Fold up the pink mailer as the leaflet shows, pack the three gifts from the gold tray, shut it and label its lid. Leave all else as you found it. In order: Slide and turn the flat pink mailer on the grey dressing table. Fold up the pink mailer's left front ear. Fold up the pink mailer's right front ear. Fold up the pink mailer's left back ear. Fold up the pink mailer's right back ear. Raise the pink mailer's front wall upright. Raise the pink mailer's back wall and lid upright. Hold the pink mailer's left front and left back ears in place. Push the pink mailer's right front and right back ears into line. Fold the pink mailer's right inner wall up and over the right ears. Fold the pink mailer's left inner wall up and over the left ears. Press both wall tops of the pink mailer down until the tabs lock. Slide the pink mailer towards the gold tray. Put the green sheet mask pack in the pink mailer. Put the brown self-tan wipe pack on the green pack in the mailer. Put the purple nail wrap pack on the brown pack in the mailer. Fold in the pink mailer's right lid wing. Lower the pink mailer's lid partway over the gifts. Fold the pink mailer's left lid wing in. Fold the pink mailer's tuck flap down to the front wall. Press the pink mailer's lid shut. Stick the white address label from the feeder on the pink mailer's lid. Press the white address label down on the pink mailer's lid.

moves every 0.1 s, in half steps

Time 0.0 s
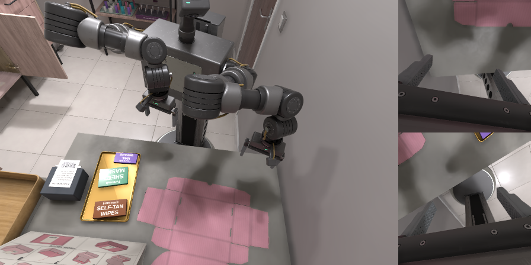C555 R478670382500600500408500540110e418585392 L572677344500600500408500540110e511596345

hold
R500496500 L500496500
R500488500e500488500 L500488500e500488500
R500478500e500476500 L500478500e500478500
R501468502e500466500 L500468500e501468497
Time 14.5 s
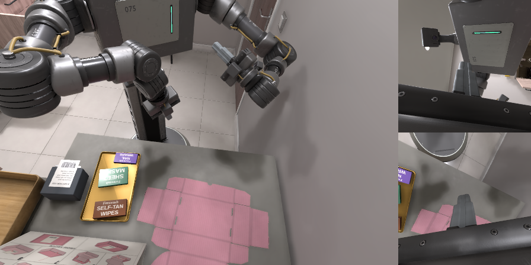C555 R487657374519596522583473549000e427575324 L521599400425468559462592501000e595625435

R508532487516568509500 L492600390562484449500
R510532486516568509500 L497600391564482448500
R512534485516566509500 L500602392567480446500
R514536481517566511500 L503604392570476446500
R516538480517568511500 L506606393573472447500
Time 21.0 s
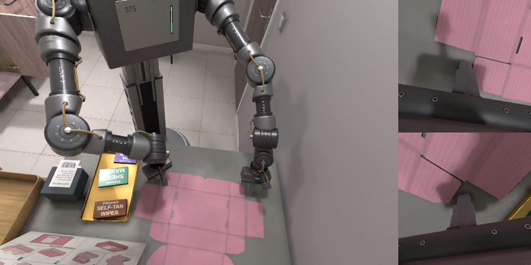C555 R476723342498600500421499439000e425626330 L575722327497594465401501512000e567621403

R503514501 L496514501
hold
L500506500
L500506500500500500500
hold
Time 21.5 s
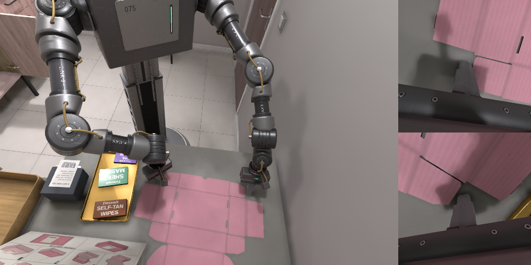C555 R476723342499600500421499439000e425627330 L575722327497593464401502512000e567622403

hold
R507504500 L494504502
R512502499 L487502502
R514502500 L485502503
R509502499 L491502504
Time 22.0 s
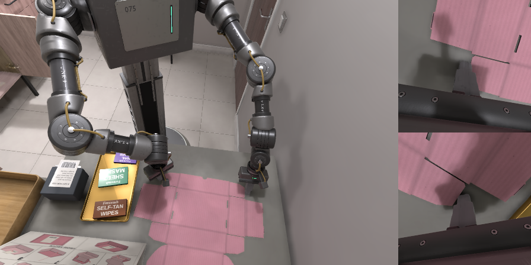C555 R478723342498600500421498439000e426627330 L573722328498593464401502512000e568621404

R502502499500498500500 L492502513501496502500
R496502498 L488502529504490502500
R488502496499496498500 L483502547506486501500
R482502495499492498500 L478502560507482503500
R481500493500492500500 L473502568508480502500e539486527
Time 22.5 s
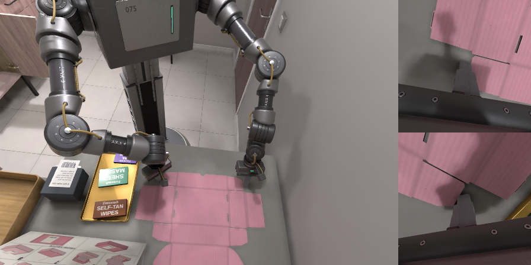C555 R476723341499600500423499436000e424627329 L572722336502594466400503501000e576619409

R481500493500492500500 L472502569508478502500e533488524
R486502493499492498500 L472502567509478503500e526492521
R488502493499494498500 L473502564508480504500e524500525
R490500492500494500500 L470502563508480504500e519502521
R489500491500492500500 L468502564508478504500e517500518
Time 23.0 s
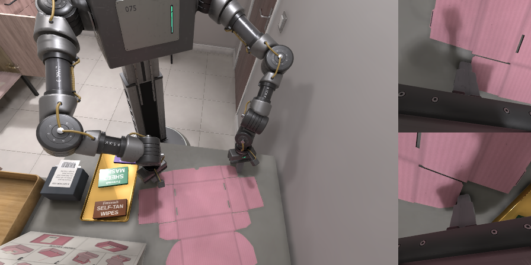C555 R471723339498600500428498431000e420626328 L567722355508596473402503480000e584617415

R492502491499492498500 L468502560508478504500
R493502490499492498500 L466504561509480503500
R495502489500492500500 L465504559509480506500
R496500491500494500500 L465504559509478506500
R498500489499494498500 L462504559509478506500
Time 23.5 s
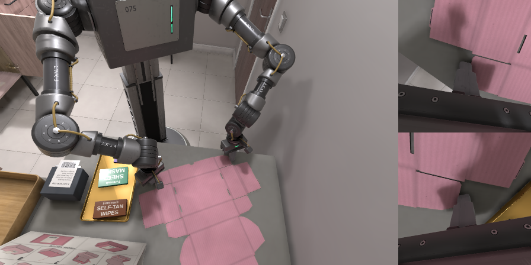C555 R469723337498600499432498426000e419625328 L560722370511597480408503461000e587618420

R501502490499492498500 L464504555509480506500e501508504
R502500492 L468502545506484506500e498506501
R502500492499496498500 L474502534505488504500e498506501
L482502517e498506501
L490502507502498503500e500502500
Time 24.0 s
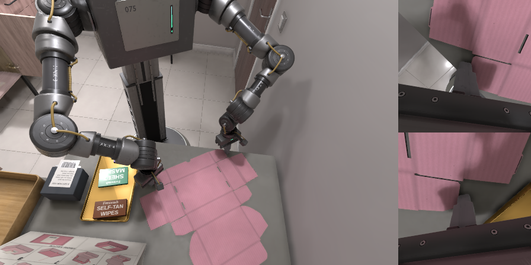C555 R469723335498600499435498424000e418624327 L555722378512598485413503451000e587620420

hold
hold
R501494497 L501500504513506508500
R497486495502502499500 L508498504522512514500
R498482497 L511496505529514519500
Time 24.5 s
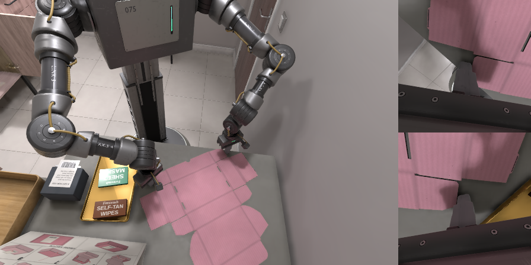C555 R468721335499600499435499424000e417624327 L556722379504600495410502456000e587618420

R504486502500504500500 L504496507535516520500
R518496509501508502500 L502496506538516521500
R529506512505512504500 L502496506535514520500
R524518508504510502500 L498502501520510513500
R509526503 L494510499508504504500
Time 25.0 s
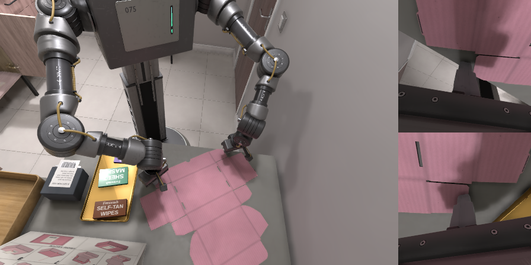C555 R473722336497600502430499429000e422624328 L556722380490597522406498467000e579618411

R500518500 L489508498
L484506494
L487504492
L490502492
L491490494497500507500
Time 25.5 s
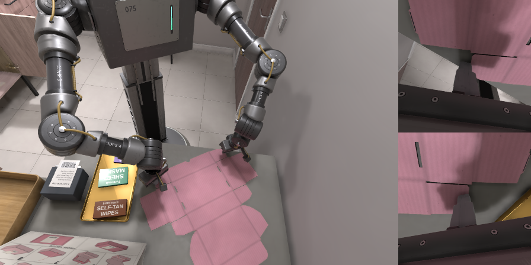C555 R473722336497600501430499429000e422625328 L555722380491597523406499467000e577619409

L490474492493500512500e524478511
L482458488492500513500
L475448483493500512500
L460446476493500512500
L446450469493500512500
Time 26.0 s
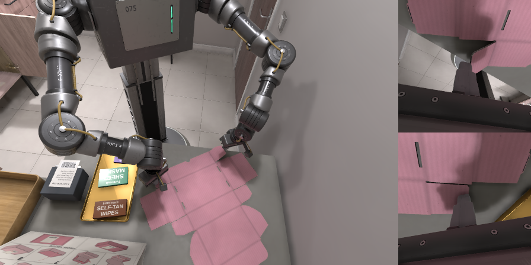C555 R473722336497600501430498429000e422625328 L549710377482597517406488467000e582612412

L430464460493500514500
L422484455493500514500
L420506455493500512500
R498514501501500502500 L422518455493500512500
L434538462493500512500e460534479
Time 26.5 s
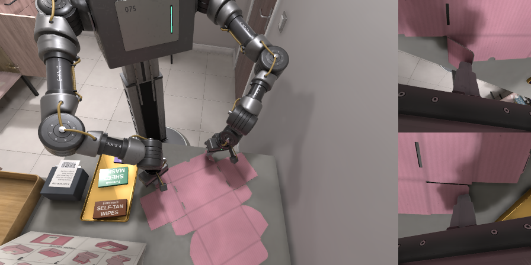C555 R473722336497600501429499429000e422625328 L529709366471595512408476468000e576614407

R498512501 L450554471495500511500e460538483
R498498501 L470560484497500507500e467540491
R498482501 L484556491e473536496
R500480500 L495536496498500501500
hold
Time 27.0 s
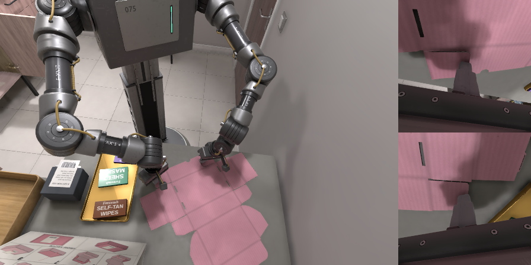C555 R473719337497600501430498429000e422623328 L523720363467594510409471469000e568622404

hold
hold
hold
hold
hold
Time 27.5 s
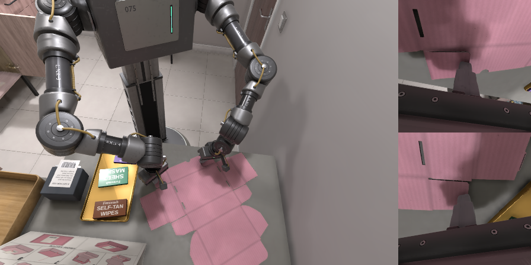C555 R473719337497600501430499429000e422623328 L523720363467594510409471469000e568622404

R502502496
hold
hold
hold
R475508483e477494494
R455516472
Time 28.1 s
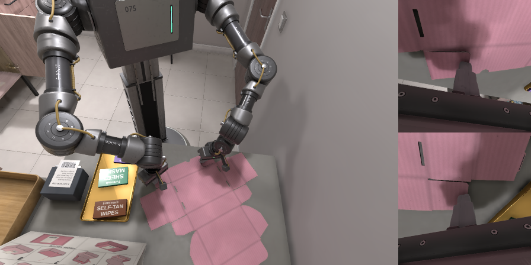C555 R472720336497600501430498429000e421623327 L523720363466594510409471469000e568622404

R468520481
R496520498
R515512504
R519504507
R515504504
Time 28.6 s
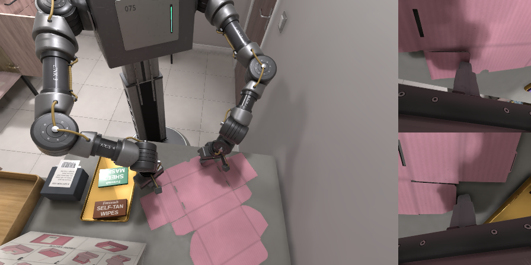C555 R469723335497600501430499429000e419624328 L523720363467594510409471469000e568622404

R508500502
R511490502503500493500
R512474504507500488500
R519458507508500487500
R529448512507498488500
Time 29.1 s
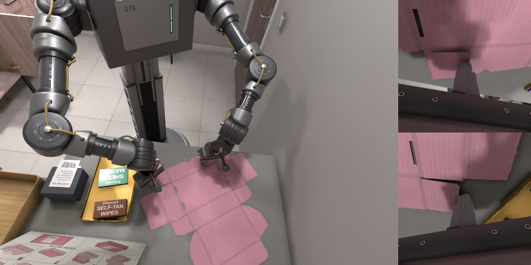C555 R470718335502600504429504429000e416622326 L523720363467594510409471469000e568622404

R544446519507498488500
R557452527507500486500e510476493
R571466535507500486500
R576484536507500488500
R580500538507500488500
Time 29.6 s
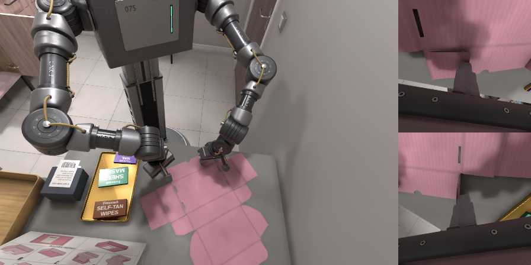C555 R485707343512599509431515429000e421618326 L523720363467594510409471469000e568622404

R579518539507500488500
R568538534507500488500
R553556525505500489500
R530562513504500492500
R512550504 L500508500
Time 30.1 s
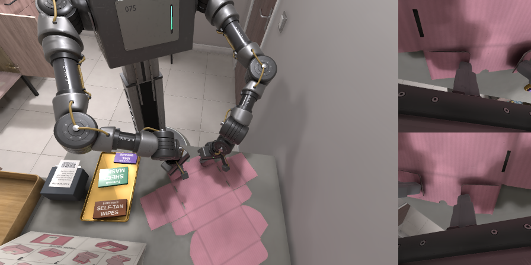C555 R501717351521597514433524430000e430628332 L523720363467594510409471469000e568622404

R497500495498500501500e501492497 L507478503502500496500
R482446488496500505500e493458478 L518442509504500495500
R465420480496500508500e480442470 L535420517503500493500
R457422471497500509500 L552424521503500491500
R480448437496500505500 L572452479502498492500
